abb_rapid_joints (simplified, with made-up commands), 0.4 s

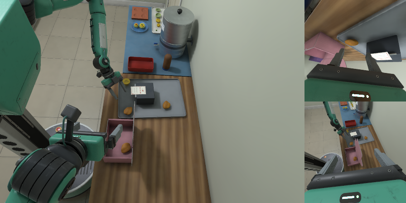R joints 46 63 -10 127 -66 85 -29, 441 -246 560, 21 72 -66, 98 -12 18, 110. L joints 72 56 -127 122 -6 -33 -98, 449 185 101, 49 -45 -74, 68 74 0, 64. Torso joints 763. Base. Camera 540 -466 1043, 8 54 -84, 100 -1 9
T_ROB_R: MoveAbsJ [46.0,63.4,-10.4,126.9,-66.2,84.7,-29.0], v10, fine, tool0;
T_ROB_R: g_MoveTo 110.0;
T_ROB_L: MoveAbsJ [72.3,55.6,-127.2,121.6,-6.4,-33.0,-98.4], v10, fine, tool0;
T_ROB_L: g_MoveTo 64.5;
Set_torso [763.4];
Set_base [0.0,0.0,0.0];

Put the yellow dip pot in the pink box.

T_ROB_R: MoveAbsJ [46.0,63.4,-10.5,126.9,-66.3,84.7,-29.0], v10, fine, tool0;
T_ROB_L: MoveAbsJ [74.0,68.7,-128.8,110.5,-15.0,-2.8,-105.5], v300, fine, tool0;
Set_base [-0.1,0.1,0.0];
